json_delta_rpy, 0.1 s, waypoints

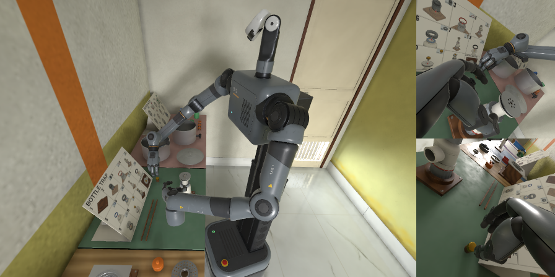R 510 -276 90, -2 1 -100, 29 96 0, 36, tips 17 21 123, 26 73 125, 6 73 125, -13 40 67. L 418 -18 200, -63 -71 -31, -78 61 18, 40, tips 17 -8 117, 27 -84 118, 6 -44 75, -13 -40 66. Base. Camera 501 663 930, -28 -79 -54, -95 30 4

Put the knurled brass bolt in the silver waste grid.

{"right": {"position": {"x": 3.2, "y": -3.1, "z": -22.0}, "rotation": {"roll": -0.5, "pitch": -1.2, "yaw": 2.1}, "thumb": {"thumb_x": 0.0, "thumb_y": 0.2, "thumb_z": 0.0}, "index": {"index_x": -0.1, "index_y": 0.4, "index_z": 0.0}, "middle": {"middle_x": 0.0, "middle_y": 0.3, "middle_z": 0.0}, "ring": {"ring_x": -0.1, "ring_y": -0.6, "ring_z": -0.1}}, "left": {"position": {"x": -7.8, "y": -8.0, "z": -35.0}, "rotation": {"roll": -4.8, "pitch": 5.3, "yaw": 1.3}, "thumb": {"thumb_x": 0.0, "thumb_y": 0.1, "thumb_z": 0.0}, "index": {"index_x": -0.2, "index_y": 0.5, "index_z": -0.6}, "middle": {"middle_x": 0.0, "middle_y": 0.0, "middle_z": 0.1}, "ring": {"ring_x": -0.3, "ring_y": 0.0, "ring_z": -0.6}}, "base": {"forward": 0.0, "left": -0.2, "turn_left": 0.0}}
